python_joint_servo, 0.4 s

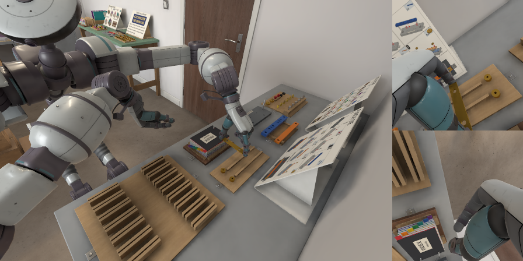R joints 117 20 -74 135 -111 72 81, 496 216 143, 59 74 -33, -56 7 -83, 4, tips 21 41 153, 24 76 154, 9 54 93. L joints 130 72 -89 115 71 -65 39, 738 339 95, -1 0 -100, -99 15 1, 71, tips 21 5 154, 22 -116 155, 9 -56 79. Torso joints 274. Base. Camera 948 -196 584, -47 63 -62, 77 64 6
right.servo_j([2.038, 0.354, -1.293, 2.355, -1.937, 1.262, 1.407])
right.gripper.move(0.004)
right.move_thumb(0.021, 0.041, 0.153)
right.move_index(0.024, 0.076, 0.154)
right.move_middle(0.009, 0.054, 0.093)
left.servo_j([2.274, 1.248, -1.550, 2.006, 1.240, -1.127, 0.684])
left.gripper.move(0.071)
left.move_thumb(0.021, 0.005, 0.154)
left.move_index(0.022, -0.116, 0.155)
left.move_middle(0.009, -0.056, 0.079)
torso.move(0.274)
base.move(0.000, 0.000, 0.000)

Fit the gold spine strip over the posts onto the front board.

right.servo_j([2.038, 0.354, -1.293, 2.355, -1.938, 1.263, 1.409])
left.servo_j([2.266, 1.391, -1.524, 2.112, 1.261, -1.149, 0.671])
left.gripper.move(0.055)
left.move_thumb(0.021, -0.002, 0.155)
left.move_index(0.021, -0.110, 0.156)
